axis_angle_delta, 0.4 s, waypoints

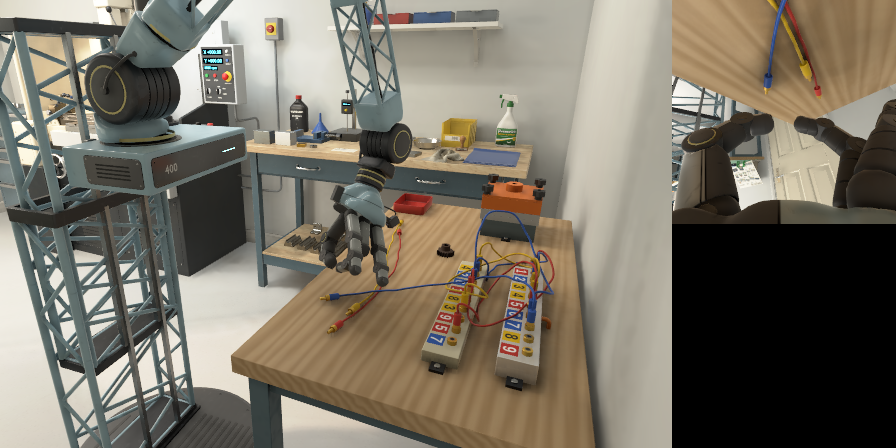R 495 -2 957, -21 -52 -83, 72 -66 22, 24, tips 0 -25 158, 30 125 157, 0 23 161, -30 124 157. Base. Camera 775 -762 1350, -32 88 -35, 94 34 0

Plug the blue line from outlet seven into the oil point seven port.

position: -0.8 0.7 -7.4; rotation: 0.28 0.21 -0.94 11.0; thumb: 0.0 0.1 0.0; index: 0.0 0.0 0.0; middle: 0.0 0.0 0.0; ring: 0.0 0.0 0.0
base: 0.0 0.0 0.0
